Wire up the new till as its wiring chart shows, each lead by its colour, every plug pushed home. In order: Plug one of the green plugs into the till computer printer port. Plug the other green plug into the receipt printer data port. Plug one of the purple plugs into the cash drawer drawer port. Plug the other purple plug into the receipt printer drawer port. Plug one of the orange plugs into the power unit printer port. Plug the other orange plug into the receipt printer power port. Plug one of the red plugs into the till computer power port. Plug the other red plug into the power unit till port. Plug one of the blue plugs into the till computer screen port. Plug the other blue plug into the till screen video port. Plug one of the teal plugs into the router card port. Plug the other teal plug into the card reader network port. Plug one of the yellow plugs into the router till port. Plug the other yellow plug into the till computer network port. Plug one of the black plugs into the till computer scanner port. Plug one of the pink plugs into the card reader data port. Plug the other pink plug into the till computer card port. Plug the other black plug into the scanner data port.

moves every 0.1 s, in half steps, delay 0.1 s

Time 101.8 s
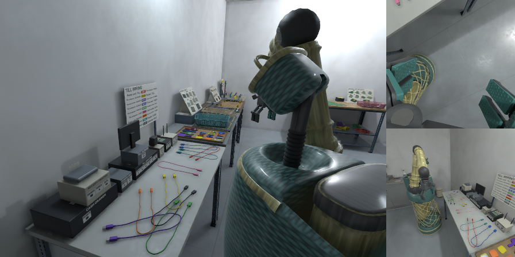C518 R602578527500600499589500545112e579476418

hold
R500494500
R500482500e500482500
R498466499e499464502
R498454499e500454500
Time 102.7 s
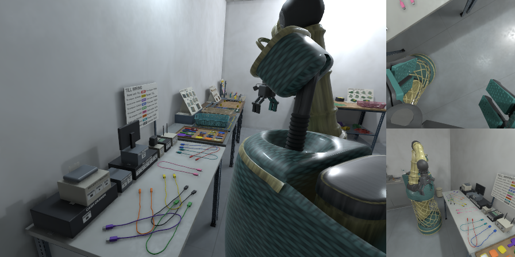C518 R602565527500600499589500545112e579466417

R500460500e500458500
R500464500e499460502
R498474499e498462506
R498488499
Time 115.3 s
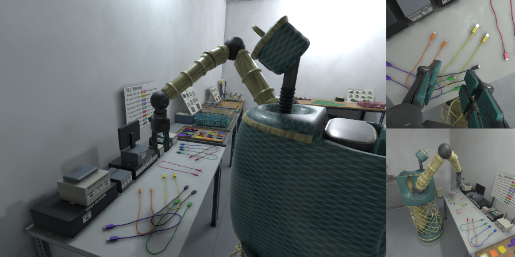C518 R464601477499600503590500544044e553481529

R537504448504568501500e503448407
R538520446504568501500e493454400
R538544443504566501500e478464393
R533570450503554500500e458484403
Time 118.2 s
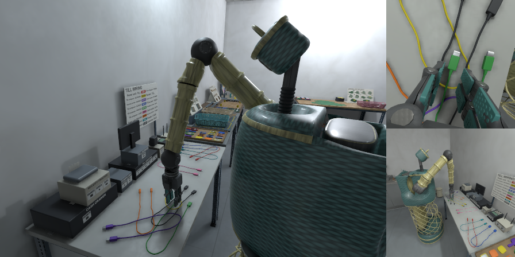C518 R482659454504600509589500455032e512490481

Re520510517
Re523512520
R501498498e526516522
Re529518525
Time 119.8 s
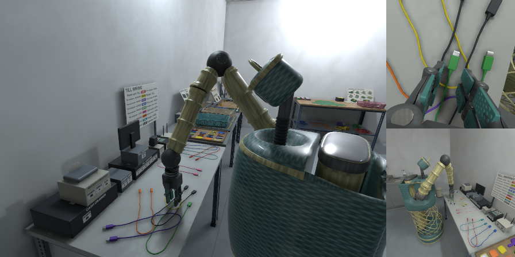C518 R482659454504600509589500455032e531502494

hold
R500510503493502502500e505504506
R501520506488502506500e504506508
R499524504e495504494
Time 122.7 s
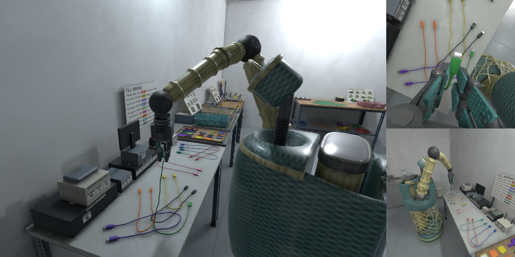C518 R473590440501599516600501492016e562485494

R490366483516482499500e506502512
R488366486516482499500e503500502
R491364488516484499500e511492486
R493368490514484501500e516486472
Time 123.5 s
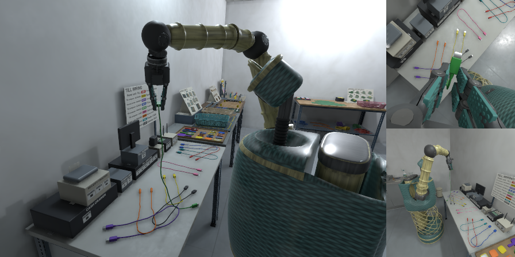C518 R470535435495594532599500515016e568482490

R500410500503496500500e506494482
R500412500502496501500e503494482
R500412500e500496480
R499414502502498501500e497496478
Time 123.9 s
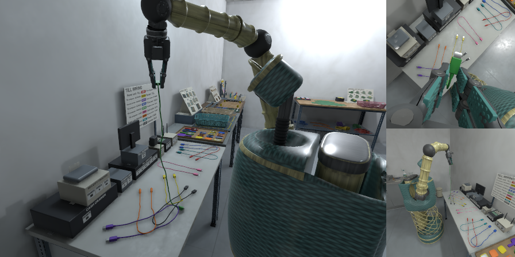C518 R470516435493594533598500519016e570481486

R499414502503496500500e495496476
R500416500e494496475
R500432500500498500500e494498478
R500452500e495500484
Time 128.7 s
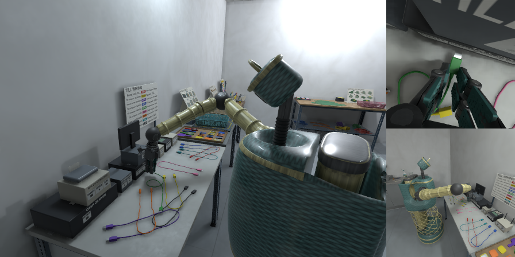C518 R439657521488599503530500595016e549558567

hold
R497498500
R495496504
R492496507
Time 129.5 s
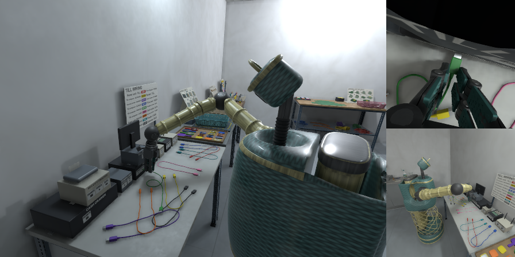C518 R437656522488599503530500595016e548558567

R479500504e490508497
R476502505e491510498
R474502508
R474502508
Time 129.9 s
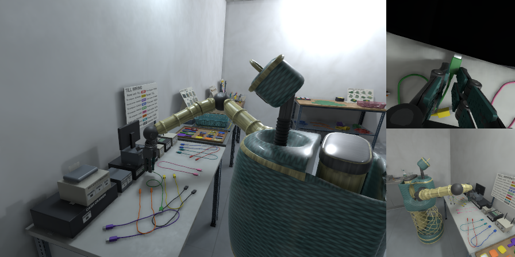C518 R437656522491600503531500595016e546559566

hold
R478504506
R482504504
R485504504
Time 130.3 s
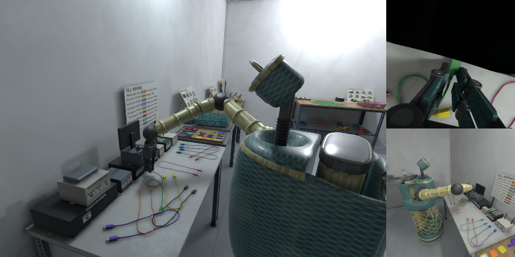C518 R437656522491600503531500595016e546559566

R488502503
R488502503
R488502503
R489502504
hold
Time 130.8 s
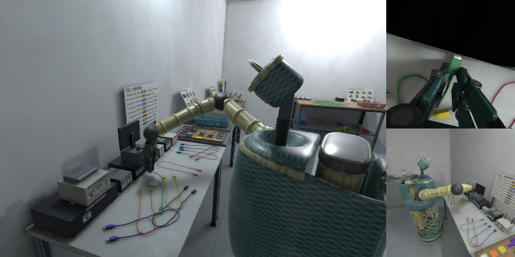C518 R437656522490599503531500595016e546559566

hold
R493502502
R500500500502500501500
R506500499
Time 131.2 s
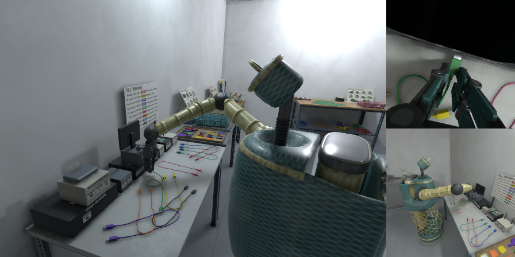C518 R437656522489599503530500595016e547559567

R510498497500500497500
hold
hold
hold
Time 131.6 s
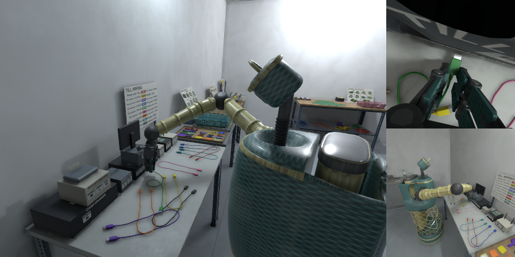C518 R438656522490599503530500595016e548558567

R501500498
hold
R498500499
R494502498
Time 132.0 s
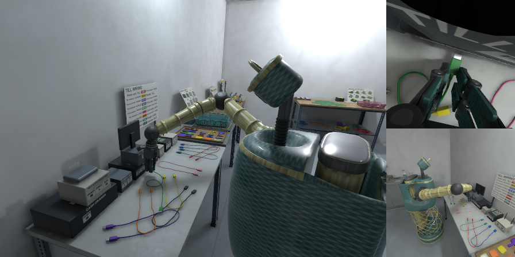C518 R438656522490599503531500595016e548558567

R488502499
R487500500e493508500
R488500503
R485500504
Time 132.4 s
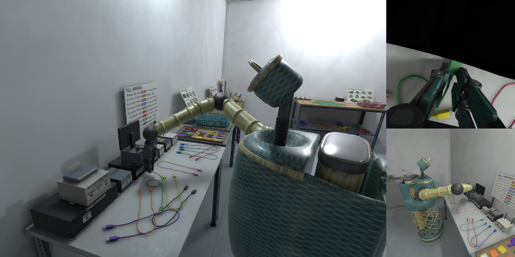C518 R436656522490599503531500595016e546559566

R484500505
R481500506
R484500505
R488500503
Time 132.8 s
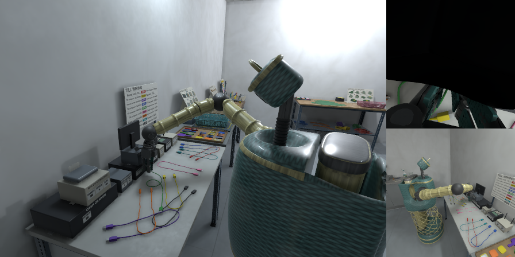C518 R435656523490599503531500595016e545559566

R492500501501500498500
R494500501
R497500500
R501498498
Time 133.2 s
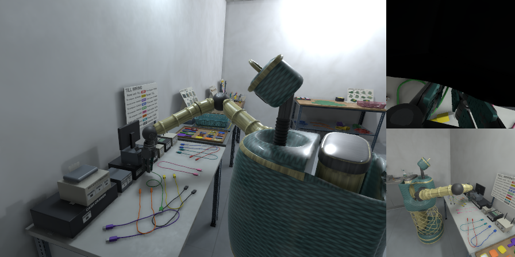C518 R435656523489599503530500595016e545559566

R501498498
R503498500
hold
hold
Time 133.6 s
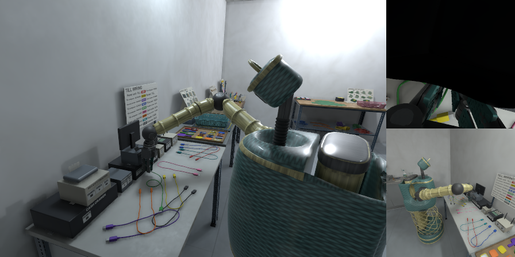C518 R435656523489599503530500595016e545559566

R503500500500500500514
hold
hold
hold
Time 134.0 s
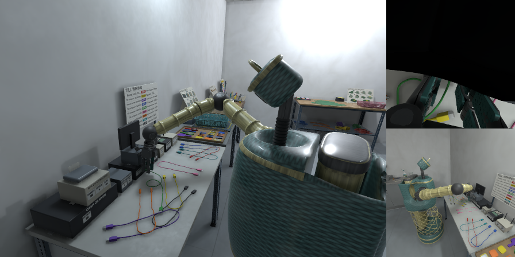C518 R435656523489599503530500595030e546559566

R502490497
R509476494e510492503
R518460483500494500505e518484503
R528450466500484497500e520476500
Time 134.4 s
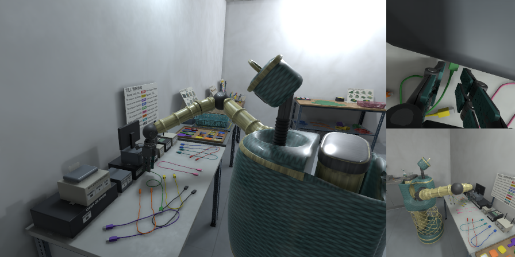C518 R436653522489599503530500595030e547558566

R537444445500474497511e520472497
R543448427500462497500e517474498
R543458417500448497500e506480495
R538472413501436496500e495492494
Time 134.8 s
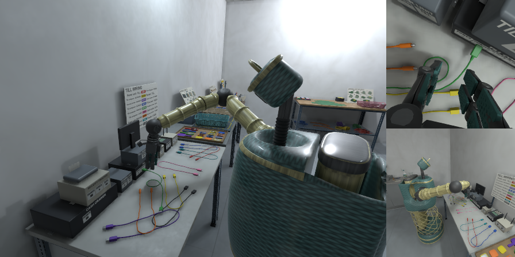C518 R445642509490599501507500600042e551552566

R534486413500430493500e483504492
R527496418500428493500e474510491
R522500421501426496503e468512489
R520500420501426496500e465512486
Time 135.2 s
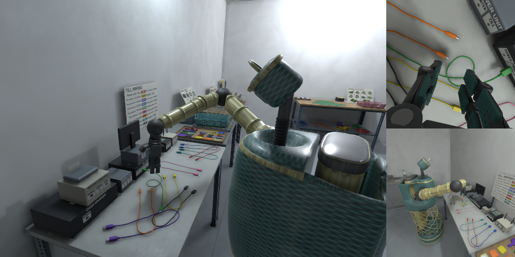C518 R451639491494600498456499590042e548552564

R521500423502428494500e463510482
R522502421504428495500e460510480
R523504420502428497500e458510476
R526506417502428497500e455510473
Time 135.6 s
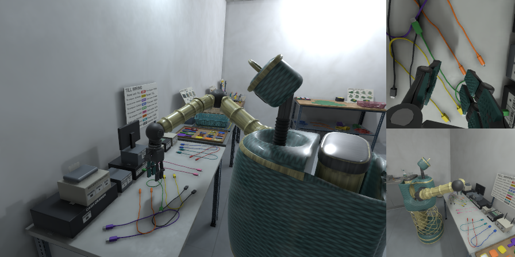C518 R456639474498600498415499553045e540554560

R527518415504434498500e450514470
R529536412503446500500e445516466
R530550420501462498500e448520466
R524554438500476500500e456524472
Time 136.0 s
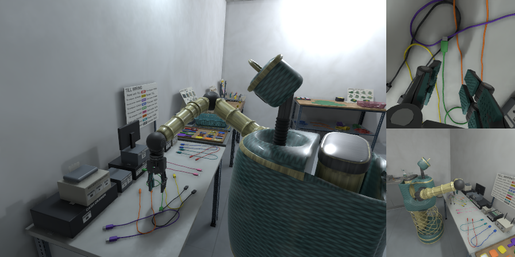C518 R462645456499600500401499511045e529556554

R515554461500486500500e466526482
R508546483500492500500e479524491
R504532495
R501514498
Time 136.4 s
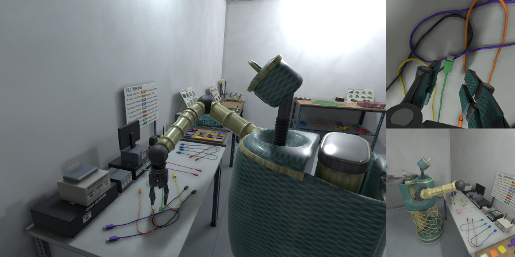C518 R465655449500600501400500501045e522561549

hold
hold
hold
R504504508491496498490
R509508514486492499487
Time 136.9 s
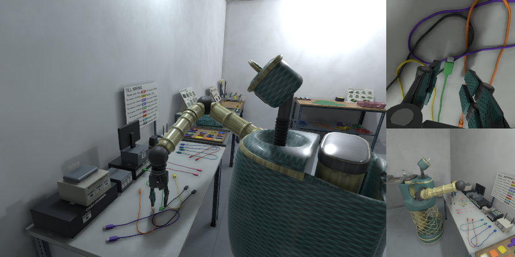C518 R465656449499600500400499501045e521562549

R510520517487492500500
R504532508491494498500
R500534500e497530510
R500526500e495522504
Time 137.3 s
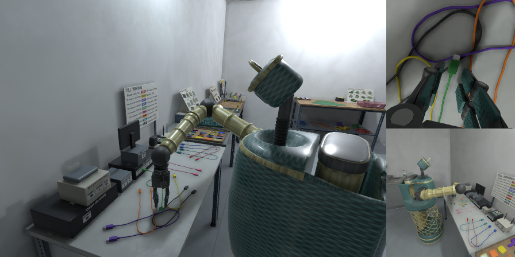C518 R467660451501600492400500496032e525568555

R503516502
hold
R500506500500500500468
hold
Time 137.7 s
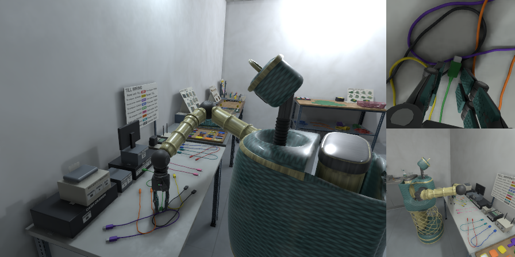C518 R467664451501600491400501495032e525571556

hold
R497504500500500503500
R498504499
hold
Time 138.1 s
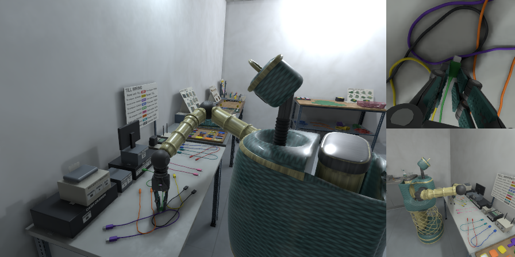C518 R467664451501600491400501495016e525571556

hold
R498488499
R496468499500502500500
R488438499500508500500e511468498
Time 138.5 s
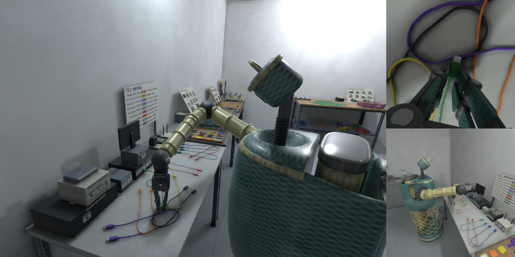C518 R467663451500600491400500495016e525570555

R481416498502516501500e512458494
R471404498502522501500e509446484
R464402498503530502500e507442480
R456408499505542504500
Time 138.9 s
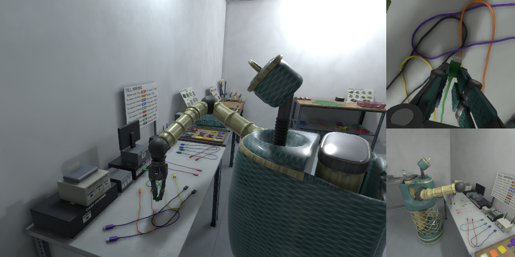C518 R463647451499600492400499506016e527561554

R451420498505552504500
R450444497506560502500e491440456
R451468495508566503500e482452451
R452488497509568502500e477458447
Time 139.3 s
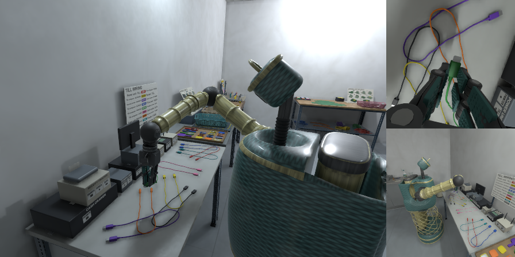C518 R453630451495600497409497542016e527547546

R455496496509568502500e474460445
R456498495509568502500e472464441
R456498495510568500500e470470440
R455500496508566499500e469476439
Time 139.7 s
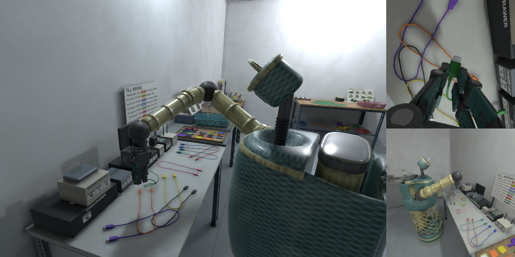C518 R443628450496600506442493581016e521539535

R455500496507566498500e469480439
R454500495507568498500e467486440
R454500495507566498500e466494442
R450500497505554496500e467502447
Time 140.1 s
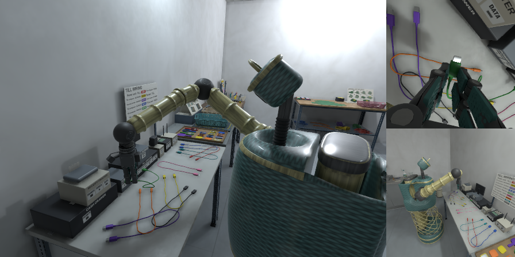C518 R433628449503599512489488599016e514535521

R448500499502542497500e468510456
R460500500501526498500e476512472
R472504501503514500500e482510481
R468516503503512500500e477518480
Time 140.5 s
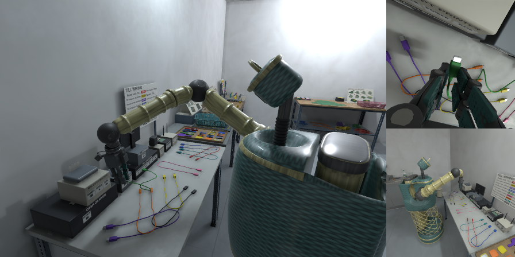C518 R423628449510599513521485597016e508536512

R458528503500514500500
R463534502500510500500
R478530503
R492516501
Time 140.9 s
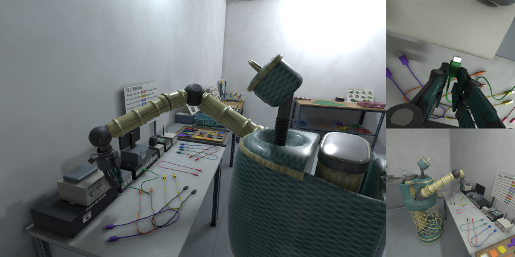C518 R415634449513598512529484594016e502541508

R499504502
R500500503500502500500
R500498500
R501498498500500500500
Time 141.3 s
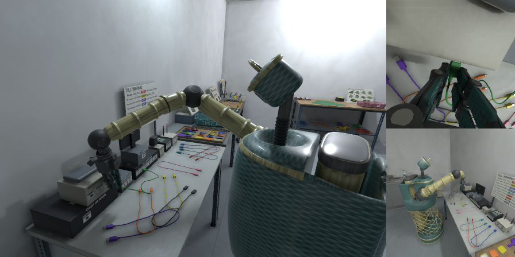C518 R414636450512598513530484594016e502543508

hold
R497498500
R494498501503500500500
R492498501
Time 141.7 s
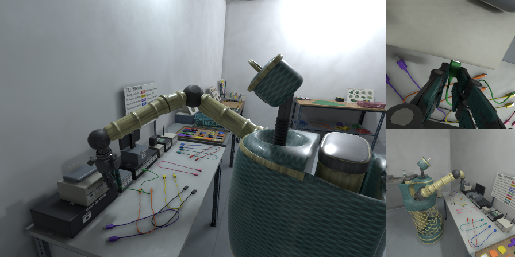C518 R414635450512598513530484594016e501542507

R490498500
R489500502
R488502503e494512498
R486502505e493512500
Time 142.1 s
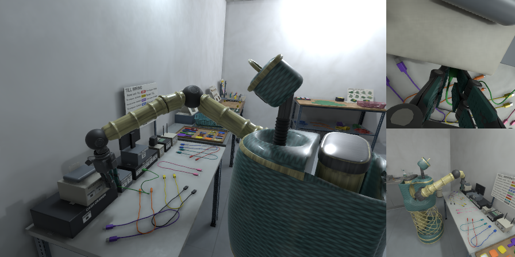C518 R412635450512598514530483594016e500543506

R484502505e494510498
R482502504
R485502504502498501500
R488502503
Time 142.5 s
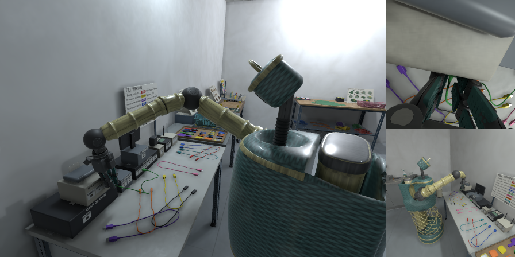C518 R410635450513598514530483594016e499545505

hold
R492502501
R494502501
R497502500
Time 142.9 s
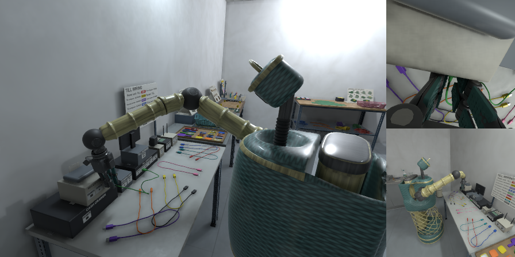C518 R410635450514598514529482594016e499545504

R498502499
R500502497499500502500
hold
hold
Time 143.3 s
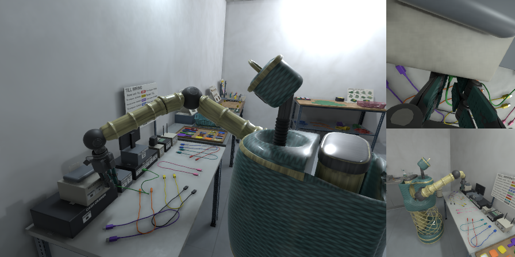C518 R410635450513598514530482594016e500544505

R498502499500500500514
hold
hold
R502500501
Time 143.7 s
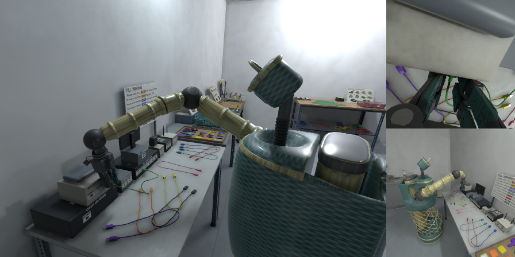C518 R410635450513598515530482594028e499544505

R506490499
R511478496
R522468487499496502505
R540464477499494502500e524470515
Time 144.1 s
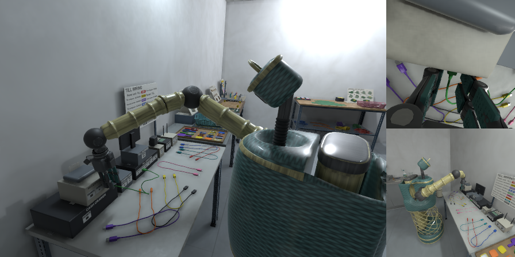C518 R411633450513598514530482594031e500543505

R549468465498488503506e525470517
R552482454495480506500e525470514
R539492445493466510500e518482513
R516498436488450513500e507504518
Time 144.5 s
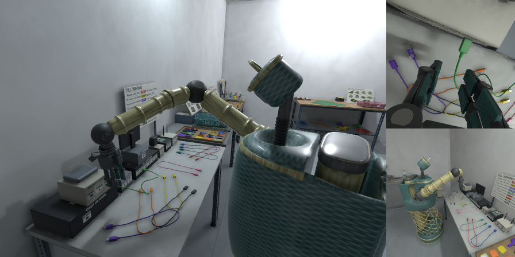C518 R420627443508599513521485597042e506536508

R497510435485442514500e494524521
R490532437483442512500e483544522
R494556445486452509500e477552517
R501578458491470506500e476552509
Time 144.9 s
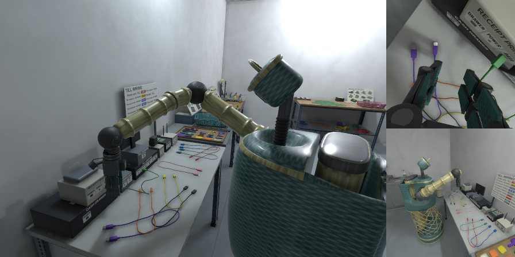C518 R422630429494600504482495598042e505540511

R507590470493484502500e476548502
R507592480496492502500e476546499
R505580486496496502500
R503558492499498502500
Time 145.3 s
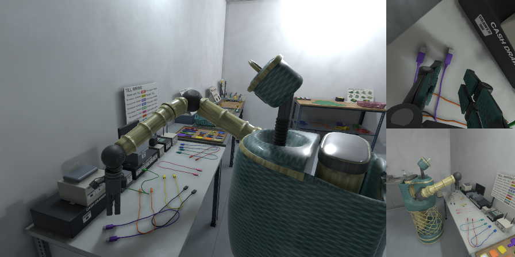C518 R423648422491600498467499594042e500550512

R502534497
R501512498500500500500
hold
hold
